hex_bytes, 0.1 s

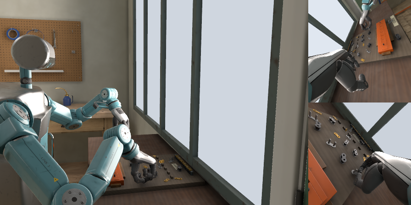R -30 422 939, 3 100 2, 87 -3 49, 0, tips 18 37 106, 19 53 107, 7 44 65. L -159 343 1306, 0 100 0, -75 0 66, 15, tips 17 -25 106, 17 -68 108, 6 -43 74. Base. Camera 445, 0 13 99, 100 -1 0

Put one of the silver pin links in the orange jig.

8867AA7C781D8038A0FFC800800800800800800800800800800800800800800800D69800800800800800800800800800800800800
